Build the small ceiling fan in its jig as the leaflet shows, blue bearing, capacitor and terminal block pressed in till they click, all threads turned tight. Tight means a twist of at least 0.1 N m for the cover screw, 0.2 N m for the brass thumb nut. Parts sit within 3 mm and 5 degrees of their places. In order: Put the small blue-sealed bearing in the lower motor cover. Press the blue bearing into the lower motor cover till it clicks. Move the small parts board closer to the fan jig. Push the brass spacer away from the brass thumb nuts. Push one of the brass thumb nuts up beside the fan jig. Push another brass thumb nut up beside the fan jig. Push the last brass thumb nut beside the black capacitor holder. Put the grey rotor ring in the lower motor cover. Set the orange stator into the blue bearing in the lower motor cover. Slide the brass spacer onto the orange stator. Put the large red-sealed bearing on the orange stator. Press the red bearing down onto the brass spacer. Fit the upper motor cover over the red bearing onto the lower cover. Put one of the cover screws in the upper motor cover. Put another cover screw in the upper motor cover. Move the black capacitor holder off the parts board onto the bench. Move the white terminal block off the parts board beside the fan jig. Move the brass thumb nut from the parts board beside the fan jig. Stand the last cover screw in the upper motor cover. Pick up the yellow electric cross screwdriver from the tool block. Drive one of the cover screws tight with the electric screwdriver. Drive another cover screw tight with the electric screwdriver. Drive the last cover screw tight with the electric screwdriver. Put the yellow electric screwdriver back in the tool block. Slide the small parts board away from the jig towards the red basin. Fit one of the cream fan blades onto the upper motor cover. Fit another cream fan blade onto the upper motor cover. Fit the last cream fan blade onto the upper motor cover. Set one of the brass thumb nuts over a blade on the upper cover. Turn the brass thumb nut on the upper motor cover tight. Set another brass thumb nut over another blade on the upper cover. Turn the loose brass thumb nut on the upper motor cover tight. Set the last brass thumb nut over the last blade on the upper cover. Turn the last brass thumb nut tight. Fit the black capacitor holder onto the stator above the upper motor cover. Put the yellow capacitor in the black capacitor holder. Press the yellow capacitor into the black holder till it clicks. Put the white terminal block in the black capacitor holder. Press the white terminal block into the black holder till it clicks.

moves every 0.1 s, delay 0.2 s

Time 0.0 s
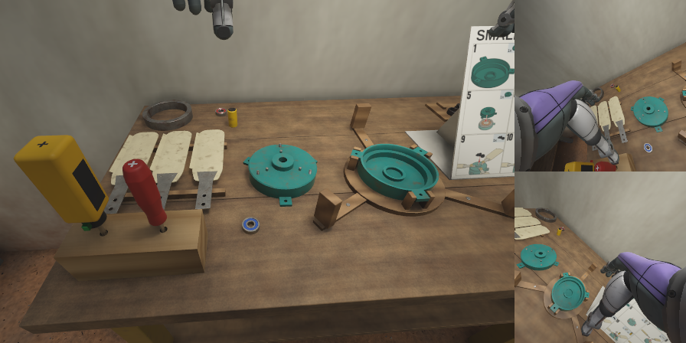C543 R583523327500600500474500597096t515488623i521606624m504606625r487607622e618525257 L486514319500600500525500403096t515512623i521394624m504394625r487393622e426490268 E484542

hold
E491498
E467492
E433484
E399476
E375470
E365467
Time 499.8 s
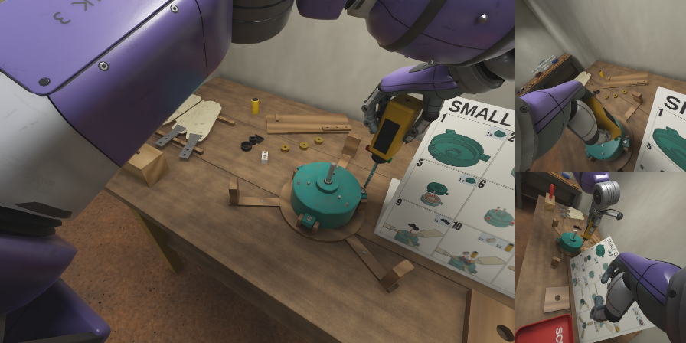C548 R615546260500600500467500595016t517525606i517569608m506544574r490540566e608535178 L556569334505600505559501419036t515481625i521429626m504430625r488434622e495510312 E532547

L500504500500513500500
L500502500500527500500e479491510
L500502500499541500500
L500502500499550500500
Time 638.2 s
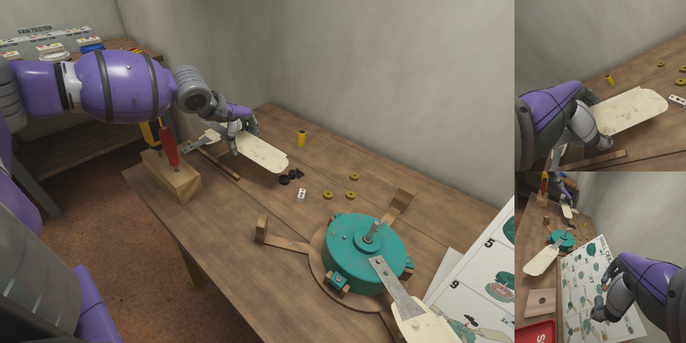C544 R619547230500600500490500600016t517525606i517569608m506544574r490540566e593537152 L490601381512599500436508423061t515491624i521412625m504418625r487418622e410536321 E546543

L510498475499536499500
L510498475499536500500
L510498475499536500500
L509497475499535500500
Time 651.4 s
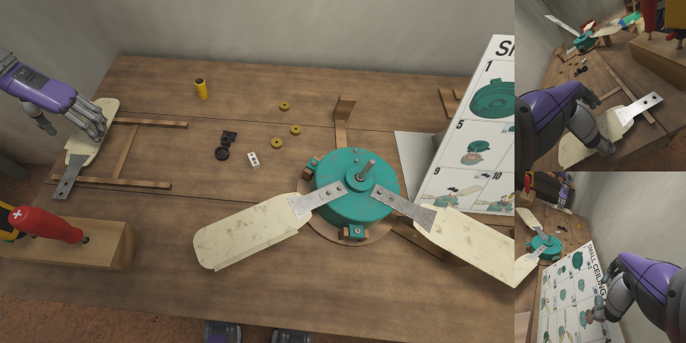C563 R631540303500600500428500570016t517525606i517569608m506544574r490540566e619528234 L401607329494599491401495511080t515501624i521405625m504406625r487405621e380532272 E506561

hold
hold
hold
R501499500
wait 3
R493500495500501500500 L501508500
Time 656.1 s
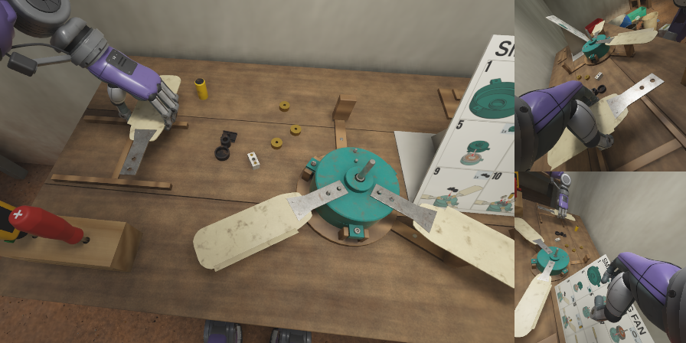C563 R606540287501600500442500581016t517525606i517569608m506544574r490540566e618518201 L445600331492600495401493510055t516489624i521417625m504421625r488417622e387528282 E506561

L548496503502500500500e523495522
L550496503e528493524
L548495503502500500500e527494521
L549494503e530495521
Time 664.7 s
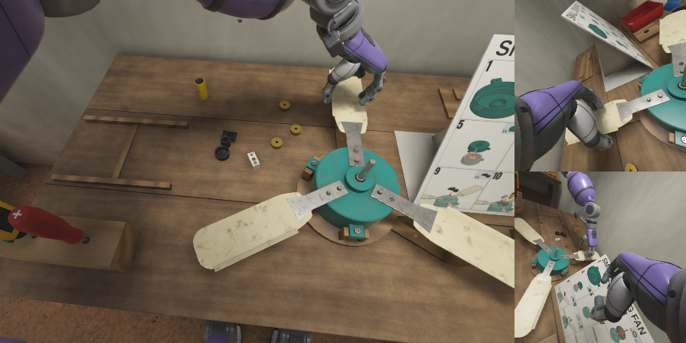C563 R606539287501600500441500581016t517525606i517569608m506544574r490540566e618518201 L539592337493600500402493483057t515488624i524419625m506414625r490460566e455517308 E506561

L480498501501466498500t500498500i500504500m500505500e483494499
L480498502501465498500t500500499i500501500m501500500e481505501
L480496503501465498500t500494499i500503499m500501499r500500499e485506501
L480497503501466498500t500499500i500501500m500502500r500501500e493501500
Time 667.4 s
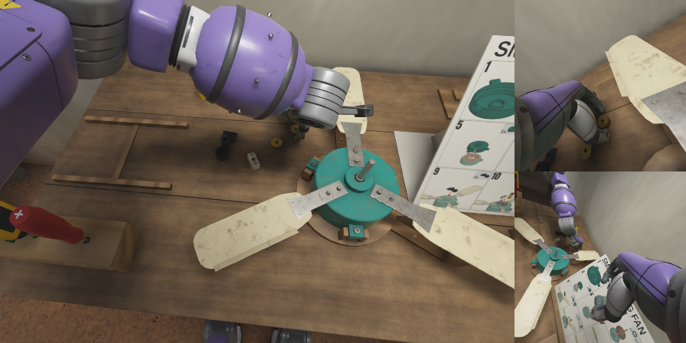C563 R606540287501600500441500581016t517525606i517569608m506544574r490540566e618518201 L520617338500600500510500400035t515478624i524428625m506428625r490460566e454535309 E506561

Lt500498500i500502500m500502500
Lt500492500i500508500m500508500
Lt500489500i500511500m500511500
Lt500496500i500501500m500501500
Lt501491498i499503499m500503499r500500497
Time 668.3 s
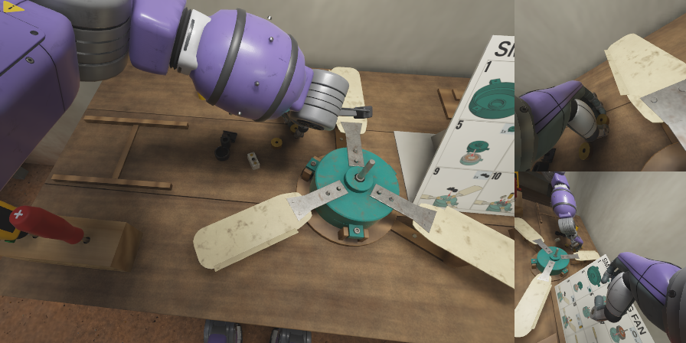C563 R606540287501600500442500581016t517525606i517569608m506544574r490540566e618518201 L520617338500600500510500400019t516468623i523435625m506435625r490460563e454536308 E506561

Li499508498r500500497
L500500500r500499497
hold
L500496500r500499497
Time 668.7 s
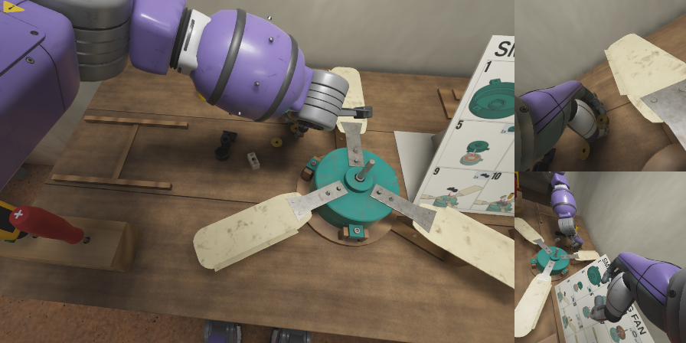C563 R606540287501600500442500581016t517525606i517569608m506544574r490540566e618518201 L520617338500600500510500400018t515469623i524436625m506436625r490460560e454536308 E506561

L500490500
L499481500
L498473499t500487496r500499499
L496464497500499500500e493477502
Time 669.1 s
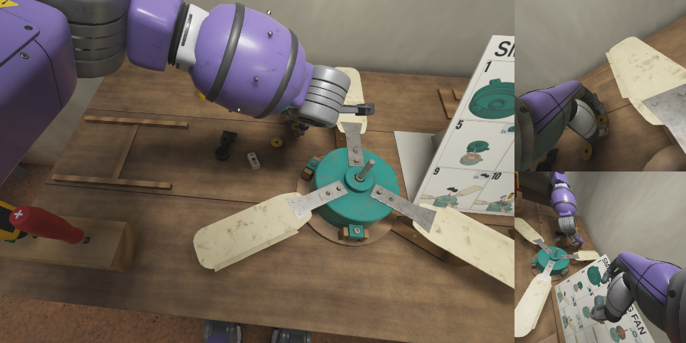C563 R606540287501600500441500581016t517525606i517569608m506544574r490540566e618518201 L520614338500600500510500400018t515469623i524436625m506436625r490458557e454535309 E506561

L496457495500497500500e493472501
L494459491500492500500e496474499
L493465487500487500500
L492477484499483501500
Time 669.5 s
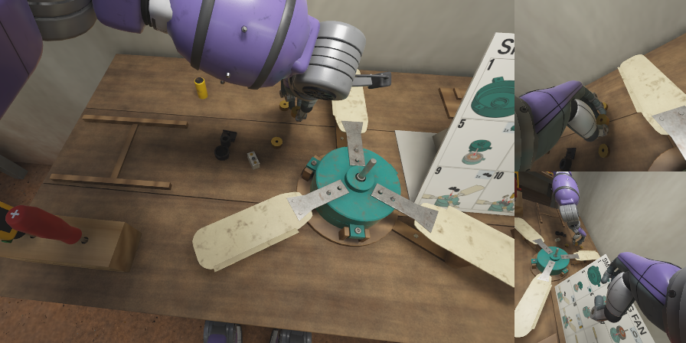C563 R606539286501600500441500581016t517525606i517569608m506544574r490540566e618518201 L518598336501600501513501401018t515469623i524436625m506436625r490457556e450525309 E506561

L492485482499482501500
L493487483500482500500
L493487483500482500500
L493488483500482500500e509495499
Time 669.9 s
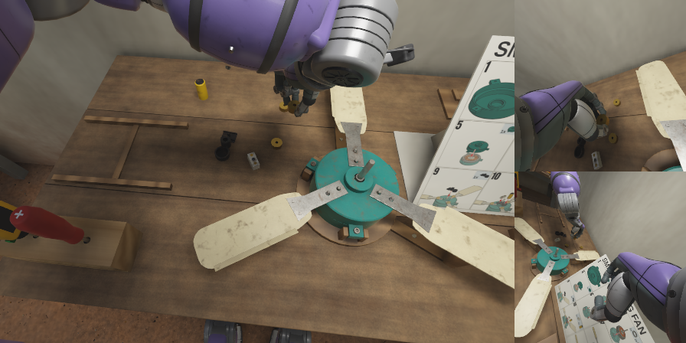C563 R606540287501600500441500581016t517525606i517569608m506544574r490540566e618518201 L514590330500600500536500407018t515469623i524436625m506436625r490457556e451520309 E506561

L493487483500481500500e508494499
L493487483500482501500e509489498
L492487483499482501500e508484497
L492488483499482500500e509480496
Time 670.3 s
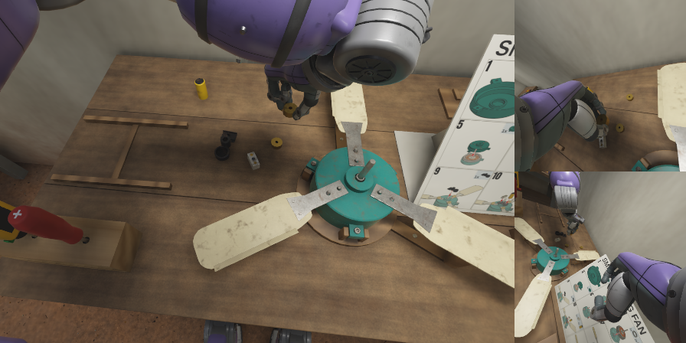C563 R606539287501600500441500581016t517525606i517569608m506544574r490540566e618518201 L511584323501600501560500420018t515469623i524436625m506436625r490457556e454518308 E506561

L492488483500482500500e509479494
L493488484500482500500e507478494
L494489485499484500500e507481494
L495490489499488500500e505485495
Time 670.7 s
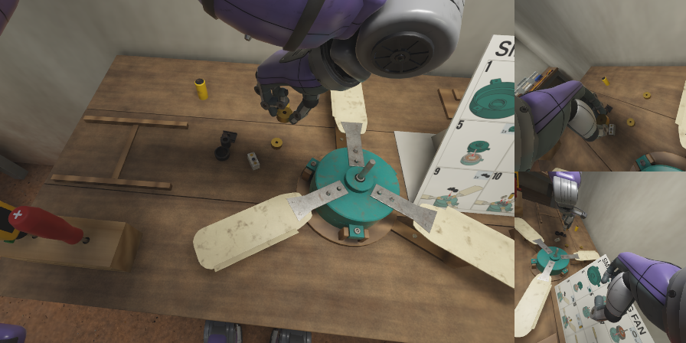C563 R606539286501600500441500581016t517525606i517569608m506544574r490540566e618517201 L508578316500600501578500438018t515469623i524436625m506436625r490457556e457510306 E506561

L496495492499491501500e504489496
L498497496
hold
hold
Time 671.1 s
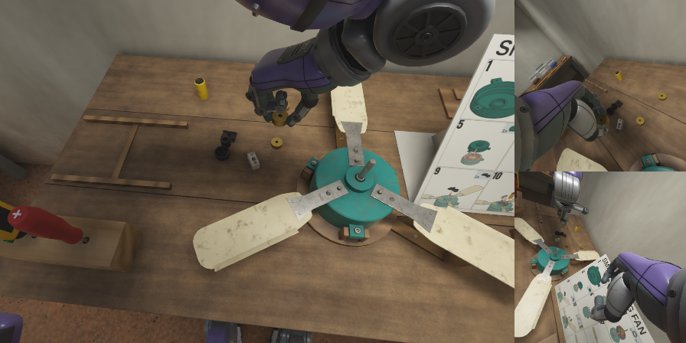C563 R606539287501600500441500581016t517525606i517569608m506544574r490540566e618518201 L506575311500600500588500452018t515469623i524436625m506436625r490457556e459504304 E506561

hold
Lt502487497r500499500 B499498500
B498495500
B496489500
B494484500
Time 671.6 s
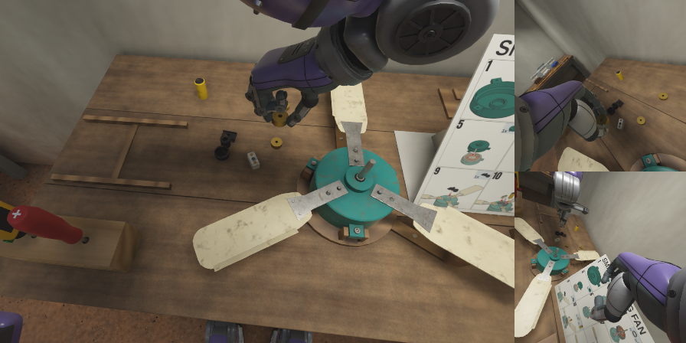C563 R606539286501600500442500581016t517525606i517569608m506544574r490540566e618518201 L506575311500600500588500452018t515469624i524436625m506436625r490457556e459503304 E506561

B492478500
B490473500
B488469500
B487467499
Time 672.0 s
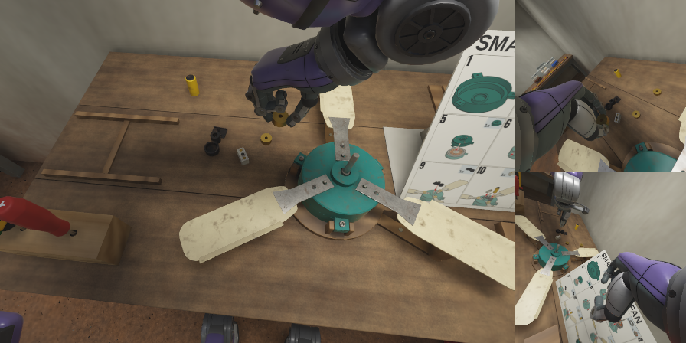C563 R606539286501600500442500581016t517525606i517569608m506544574r490540566e617518201 L506575311500600500588500452018t515469624i524436625m506436625r490457556e458503305 E506561

B486465499
B486463500
B486462500
B485462500
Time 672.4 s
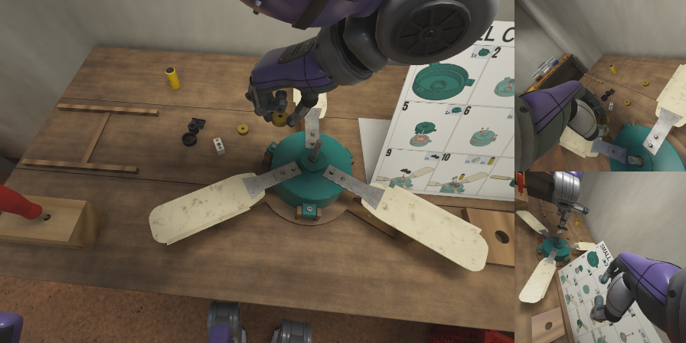C563 R606539287501600500441500581016t517525606i517569608m506544574r490540566e616518202 L506575311499600500588500452018t515469624i524436625m506436625r490457556e458503305 E506561

B486464500
B487466500
B489470499
B490474499
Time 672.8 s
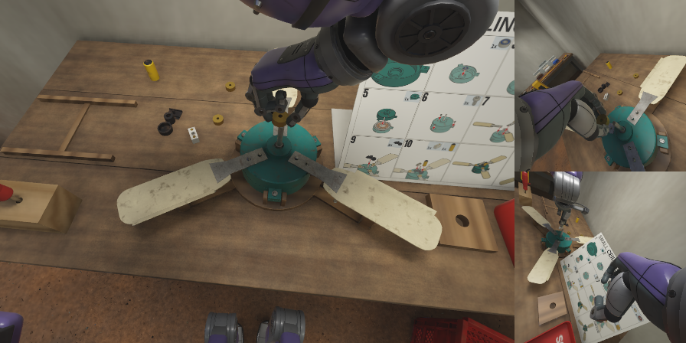C562 R606539287501600500441500581016t517525606i517569608m506544574r490540566e616518202 L506575311499600500588501452018t515469624i524436625m506436625r490457556e457503305 E506561

B492479500
B493483500
B495488500
hold
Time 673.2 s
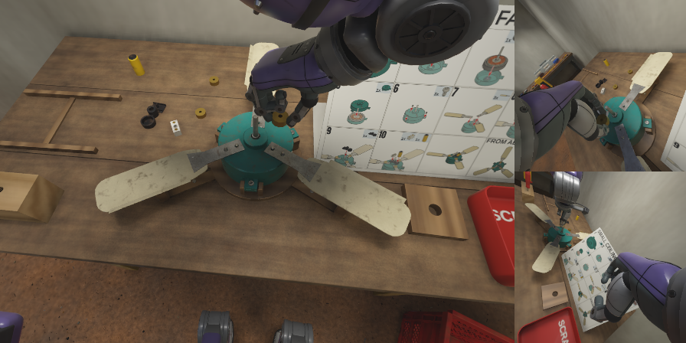C563 R606539287501600500441500581016t517525606i517569608m506544574r490540566e617518201 L506575311499600500588501452018t515469624i524436625m506436625r490457556e458503305 E506561

Lt502486495m499506498
hold
hold
hold
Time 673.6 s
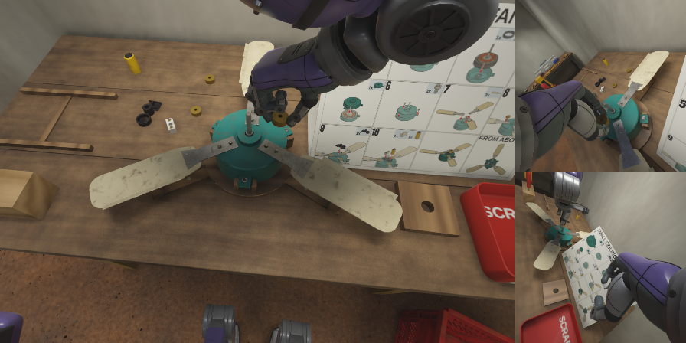C563 R606539287501600500441500581016t517525606i517569608m506544574r490540566e618518201 L506575311499600500588500452018t515469624i524436625m506436625r490457556e459503304 E506561

L501509499e504499499
L501519500e508498498
L501529501e511506500
L501534501
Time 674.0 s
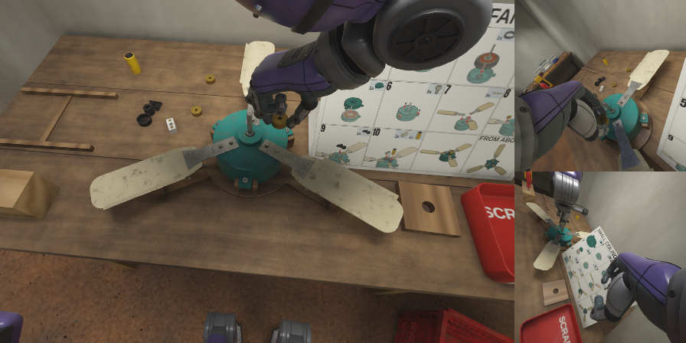C563 R606539287501600500441500581016t517525606i517569608m506544574r490540566e618518201 L506578311499600500588500452018t515469623i524436625m505436625r490457556e460503304 E506561

L500532500
L500522500
L500512500t501487496
hold
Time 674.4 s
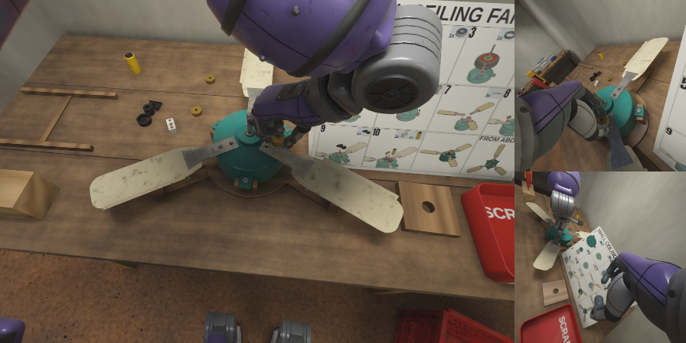C563 R606539287501600500441500581016t517525606i517569608m506544574r490540566e618518201 L506590311499600500588500452018t515469623i524436625m505436625r490457556e464508305 E506561

hold
hold
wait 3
L500505500500500499500
L500509500e498510503
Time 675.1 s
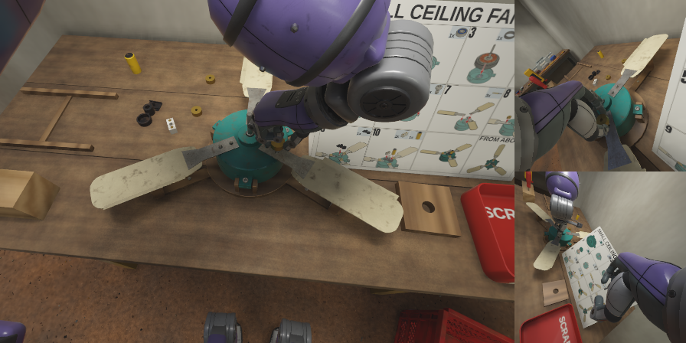C563 R606539287501600500442500581016t517525606i517569608m506544574r490540566e618518201 L506592311499600500588500452018t515469623i524436625m505436625r490457556e464510305 E506561

L500510500e497512503
L500507500e500506502
L500506500501500500500e501503500
L500504500
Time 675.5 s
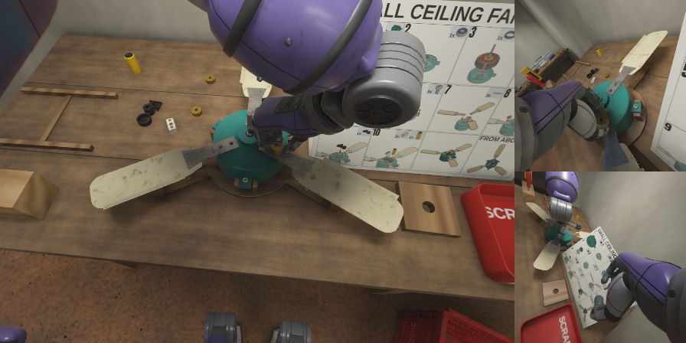C563 R606539286501600500442500581016t517525606i517569608m506544574r490540566e618518201 L506595311500600500588499452018t515469623i524436625m505436625r490457556e464513306 E506561

L500502500
hold
L500501500t500487496
hold
L500501500500502500500t500486495i499509497m501507497
L499499500500512500500t501485495m501508497
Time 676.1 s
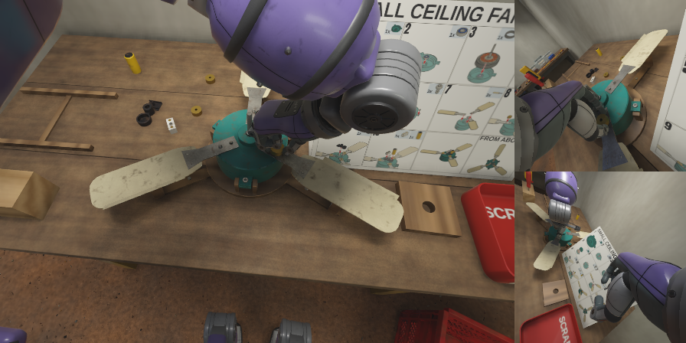C563 R606539286501600500441500581016t517525606i517569608m506544574r490540566e618518201 L506596311500600501588500452018t515469623i524436625m505436625r490457556e464514306 E506561

L499498500500524500500t501484495
L499498500500536500500e481495503
L499499500500544500500e469503506
Re500502500 L499499500500548500500e460508505
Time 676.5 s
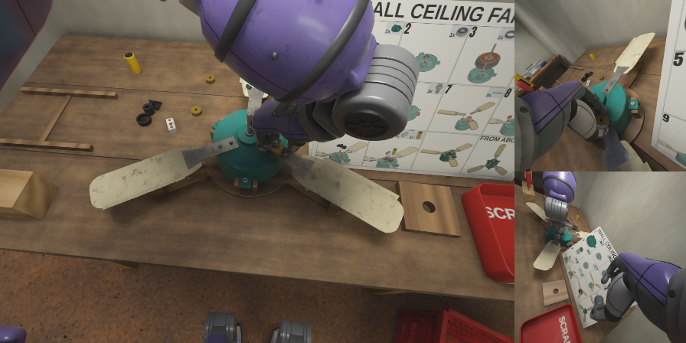C563 R606539286501600500441500581016t517525606i517569608m506544574r490540566e618518201 L506596311500600501579500438018t514469623i524436625m507436625r490457556e462512306 E506561

L499499500500549500500e455509503
L499499501500550500500
L499499501500550500500
L499499501501548500500e456489492
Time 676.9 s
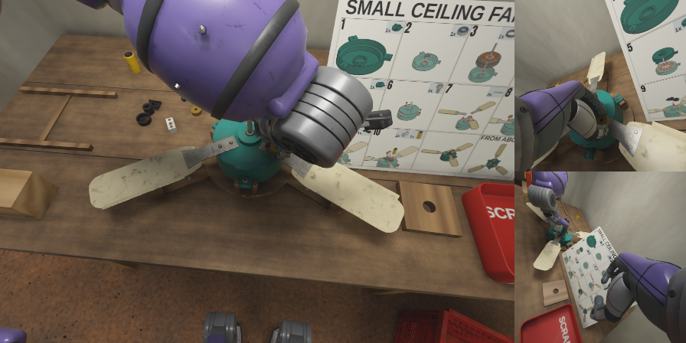C563 R606539286500600500441500581016t517525606i517569608m506544574r490540566e618518201 L506596311500600500524500403018t515469624i524437625m507436625r490457556e448515308 E506561

L499499501501549500500e458486489
L499499501500548500500
L499499501499549500500
L499500501499548500500e476491489
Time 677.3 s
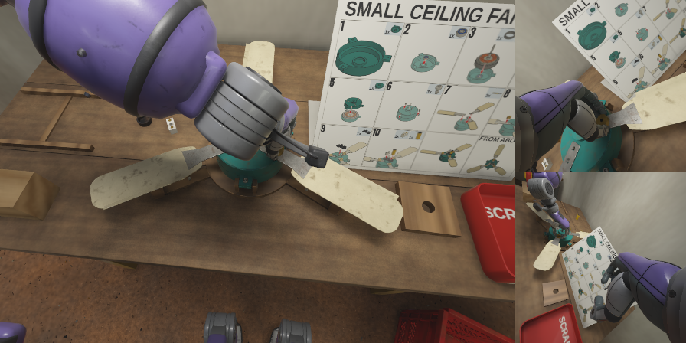C563 R606539287501600500441500581016t517525606i517569608m506544574r490540566e618518201 L506596311500600501455501411018t515469624i524437625m507436625r490457556e430511306 E506561

L500500500499547500500
L500500500499540499500
L500499500499529499500e541454494
L500499501500516499500t503484495
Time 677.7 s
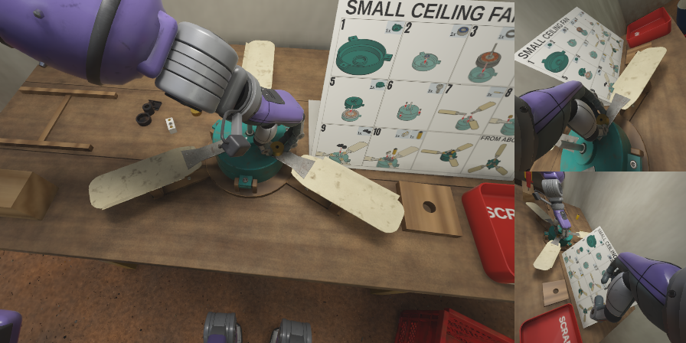C563 R606539286501600500441500581016t517525606i517569608m506544574r490540566e618518201 L506596311500600500408500461018t514468623i524436625m507435625r490457556e422504301 E506561

hold
L500499501
hold
hold
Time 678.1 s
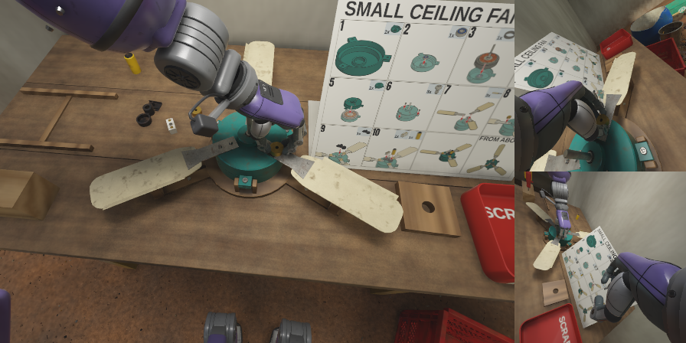C563 R606539287501600500441500581016t517525606i517569608m506544574r490540566e618518201 L505596311501600500401501488018t514469624i524436625m507436625r490457556e433493300 E506561

hold
L501499500500499501500t502489497i499505499m499505498e487509502
L501498501501497501500t500497500i500501500m500501500e478517503
L500498501t500501500i500499500m500499500e483513502
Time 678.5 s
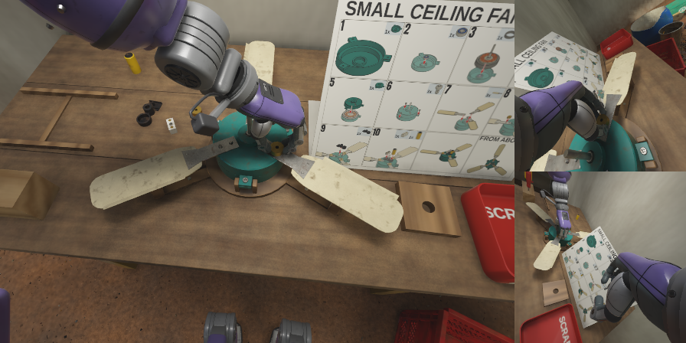C563 R606539287501600500441500581016t517525606i517569608m506544574r490540566e618518201 L505596311501600500401501487018t515469624i524436625m507436625r490457556e434492299 E506561

L500499501500499500500i500499500m500498500e494506501
Lt500501500i500498500m500498500e499500500
Lt500502500i500498500m500497500
Lt500503500i500497500m500497500
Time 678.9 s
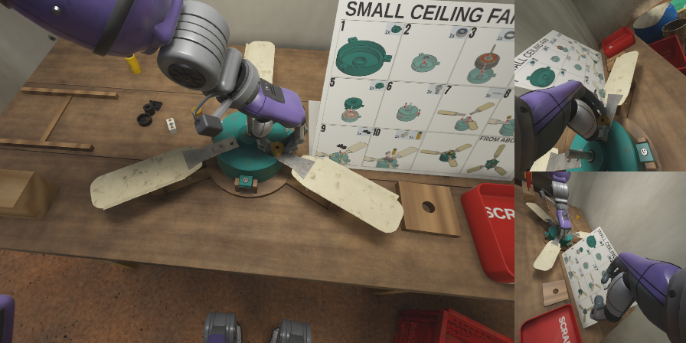C563 R606539287501600500442500581016t517525606i517569608m506544574r490540566e618518201 L506596312500600501401500485022t515471624i524435625m507435625r490457556e428497301 E506561

Li500499500
Lt500502500i500499500r500502504
Lt500502500i499499500m500499500r500503506e489513502
Lr500503507e477527503
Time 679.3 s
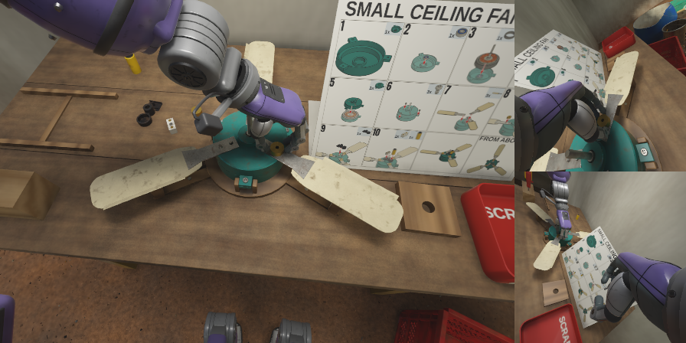C563 R606539287501600500442500581016t517525606i517569608m506544574r490540566e618518201 L506596312500600500401500485027t515474624i524432625m507431625r490457556e428497300 E506561

Li500499500r500501505e470535502
L499500500i500499500r500500504e475538501
Le477539500
Le481538498
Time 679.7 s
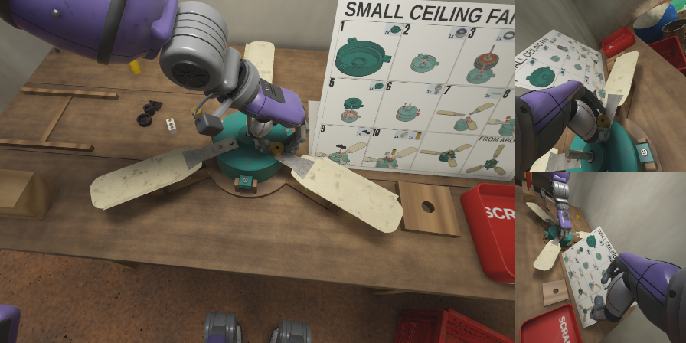C563 R606540287501600500441500581016t517525606i517569608m506544574r490540566e618518201 L506596312500600501401500485030t514476624i524431625m507431625r490460563e421506301 E506561

Lr500500501e484542497
Le487538496
Le490540495
Le493538494
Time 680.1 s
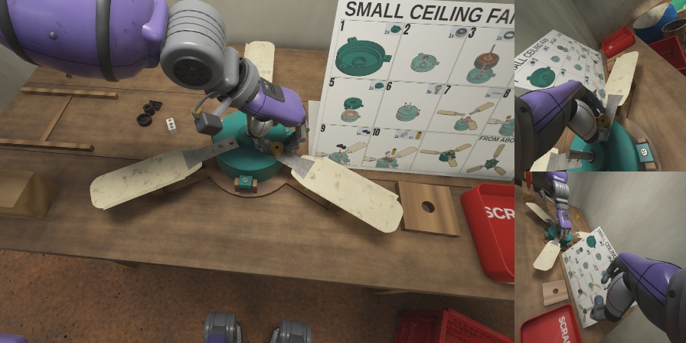C563 R606539287501600500442500581016t517525606i517569608m506544574r490540566e618518201 L506596312500600501401500485030t514476624i524430625m507430625r490460566e412522301 E506561

Le495538493
Le498526495
hold
hold
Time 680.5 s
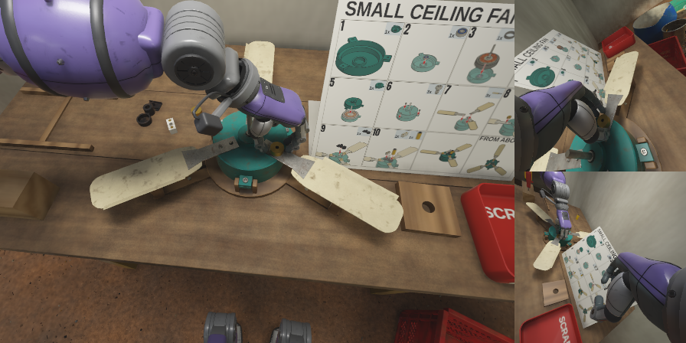C563 R606539287501600500441500581016t517525606i517569608m506544574r490540566e618518201 L505596312500600500401500485030t514476624i524430625m507430625r490460566e409538298 E506561

hold
L500500499500498500500
L500501498499494500500
L500501498499485500500
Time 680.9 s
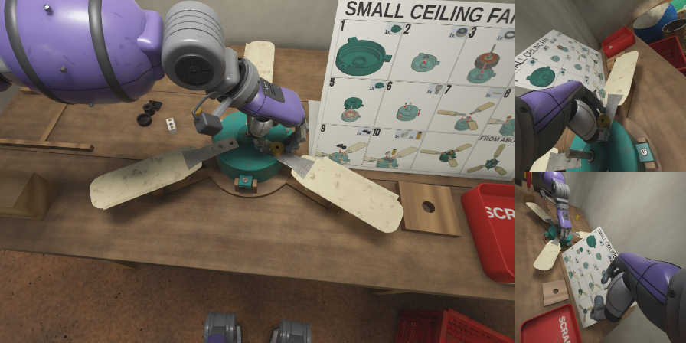C563 R606539287501600500442500581016t517525606i517569608m506544574r490540566e618518201 L505596312500600501401500485030t514476624i524430625m507430625r490460566e408541298 E506561

L500500499500475500500
L500500500501463500500
L501500500500454500500
L501500500500451499500
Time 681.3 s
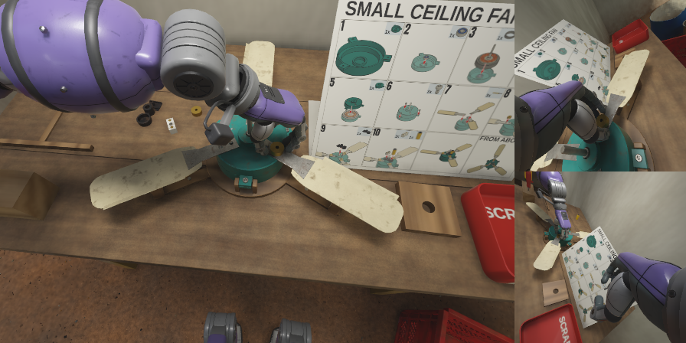C563 R606539287501600500442500581016t517525606i517569608m506544574r490540566e618518201 L505596311499600500406499465030t514476624i524430625m507430625r490460566e408542297 E506561

L502499500501450499500
L501500500501449500500e545519512
L501500500500448501500
L501500499500449501500e553505513
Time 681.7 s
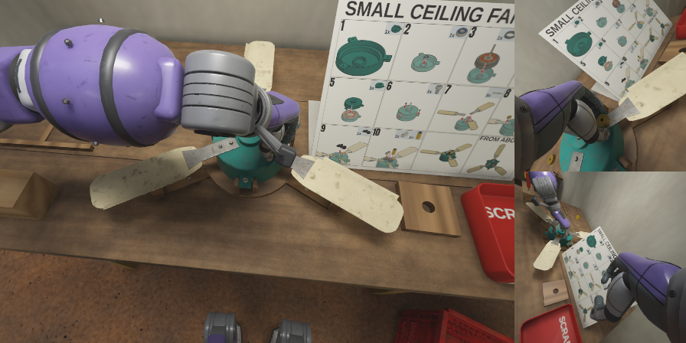C563 R606539287501600500442500581016t517525606i517569608m506544574r490540566e618518201 L506596311501600500449500414030t514476624i524430625m507430625r490460566e417551299 E506561

L501500498500451501500t501498500i500502500m500502500e551481517
L501500500500458501500t501495500i500504500m500505500e543462518
L500499501500467501500e534460513
L499500501500483501500t500496500i500504500m500505500e519471507
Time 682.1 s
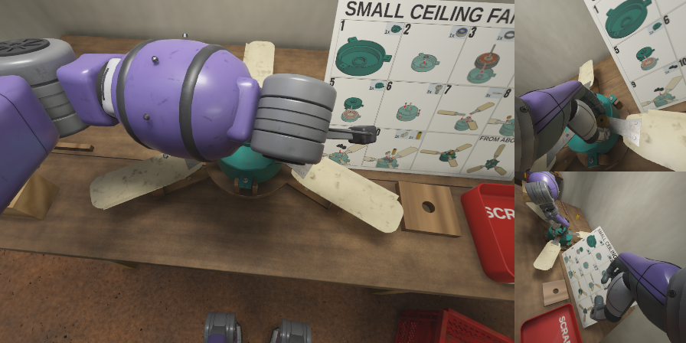C563 R606539287501600500441500581016t517525606i517569608m506544574r490540566e618518201 L506596311501600500518499402030t515475624i524431625m507431625r490460566e437552305 E506561

L499501500500498501500t500496500i500504500m499500500
L500501499499514501500t500501500i500504500m500499500e492487502
L500500500499526500500t500494498i499502499m500504498r500500499
L499501500500538500500t501487496i499506498m500508497r500500497
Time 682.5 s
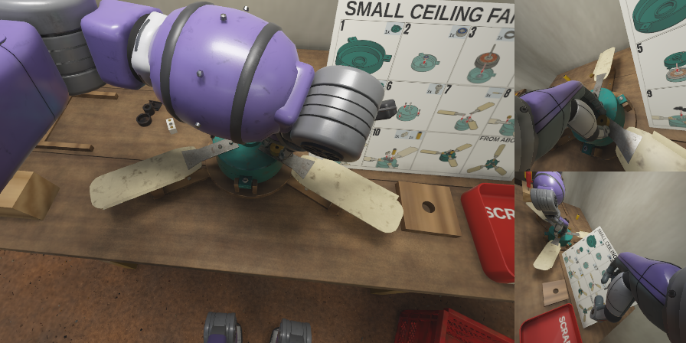C563 R606539286501600500441500581016t517525606i517569608m506544574r490540566e618518201 L506596311500600501545500411021t515471624i524435625m506435625r490460566e446540308 E506561

L499500500500546500500t501485496e458481496
L499500500500551500500t500485496i499507498m500507498r500500497
L499500500500551500500t500483495i499508498m500507498r500500497e452482488
L499500500500552500500m500508497
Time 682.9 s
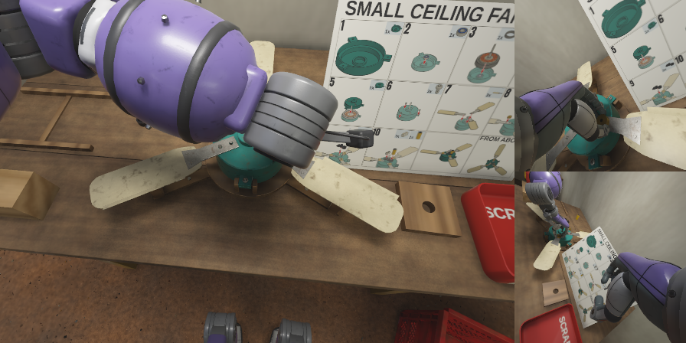C563 R606539286501600500441500581016t517525606i517569608m506544574r490540566e618518201 L506596311500600500497500400019t517470624i524436625m506436624r490460564e434533308 E506561

L499500500499552500500t499483494r500500497e461482485
L499501500499551500500r500499497
L499501500499548499500e490470493
Re500500500 L500500500499540499500t499485495i498509497r500499497
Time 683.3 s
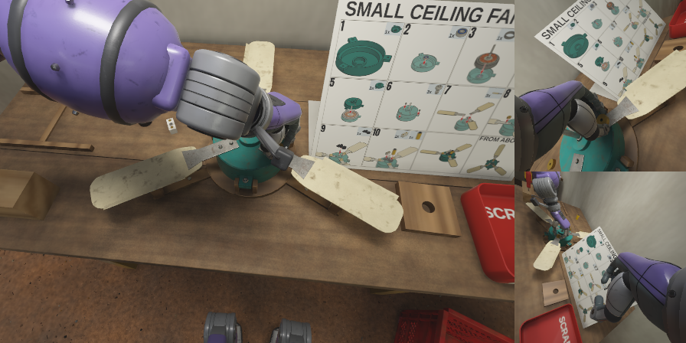C563 R606539287501600500441500581016t517525606i517569608m506544574r490540566e618518201 L506596311499600500431499428018t517469624i524436625m506436625r490460560e417527303 E506561

L500500500499533499500e510471501
L500500501500528500500e507488502
L500500501500526500500m499510497r500499499e500512502
L500500501500528500500e495530502
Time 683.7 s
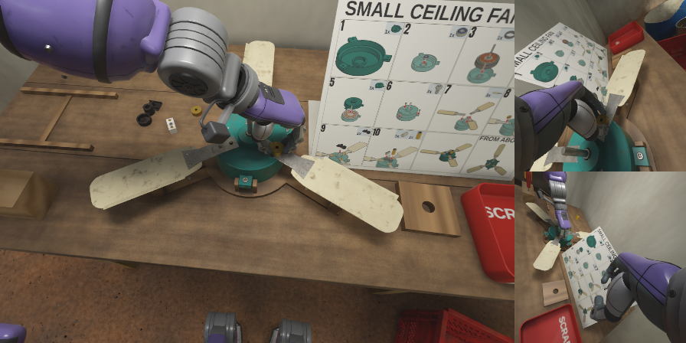C563 R606539287501600500442500581016t517525606i517569608m506544574r490540566e618518201 L505597311500600500402500480018t515469624i524436625m506435625r490458557e416514301 E506561

L500500500500528499500t500487496i499506498m500507497
L500499500500518499500t500495499i500502500m501502499
L500499500500504500500t499500500i500499500m501499500r500501500
L500499500500488501500t500501500i500499500m500499500
